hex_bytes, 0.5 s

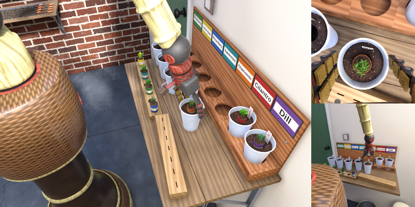R 98 608 594, 22 97 14, 52 0 -86, 92. Base. Camera 722, -4 70 71, 100 6 0

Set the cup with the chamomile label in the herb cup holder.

8428047677E97F77FA5EB800800800
